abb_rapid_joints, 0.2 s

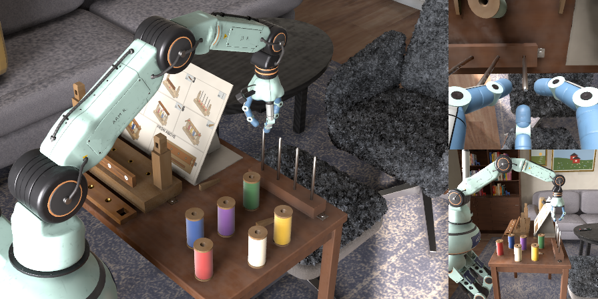R joints -3 45 60 0 67 -57, 626 35 193, 0 0 -100, 49 87 0, 29, tips 0 -23 146, 19 11 146, -20 11 147. Torso joints 268. Base. Camera -518 -1058 1229, 55 60 -58, 74 -68 0
MoveAbsJ [-3.1,45.0,60.2,-0.4,66.6,-57.2], vmax, fine, tool0;
g_MoveTo 29.1;
Set_thumb [0.0,-22.5,146.3];
Set_index [19.5,11.2,146.2];
Set_middle [-19.7,11.4,147.0];
Set_torso [268.3];
Set_base [0.0,0.0,0.0];

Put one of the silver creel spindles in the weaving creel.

MoveAbsJ [-3.2,45.3,60.2,-0.4,66.3,-57.3], vmax, fine, tool0;
g_MoveTo 29.3;
Set_thumb [0.0,-22.4,146.8];
Set_index [19.6,11.9,146.4];
Set_middle [-19.5,11.4,147.0];
Set_base [0.0,-0.1,0.0];
